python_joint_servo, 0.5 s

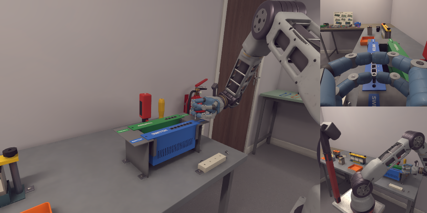R joints 38 48 98 55 105 -63, 756 -113 180, 1 100 -9, 100 -1 1, 0, tips 18 -8 130, 18 5 130, -18 11 131, -18 -10 131. Torso joints 379. Base. Camera 336 412 377, 74 -61 -27, -63 -78 3
arm.servo_j([0.667, 0.840, 1.707, 0.957, 1.841, -1.103])
arm.gripper.move(0.000)
arm.move_thumb(0.018, -0.008, 0.130)
arm.move_index(0.018, 0.005, 0.130)
arm.move_middle(-0.018, 0.011, 0.131)
arm.move_ring(-0.018, -0.010, 0.131)
torso.move(0.379)
base.move(0.000, 0.000, 0.000)

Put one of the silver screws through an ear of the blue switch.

arm.servo_j([0.668, 0.856, 1.708, 0.951, 1.831, -1.118])
arm.move_index(0.018, 0.003, 0.128)
arm.move_middle(-0.018, 0.007, 0.129)
arm.move_ring(-0.018, -0.006, 0.129)
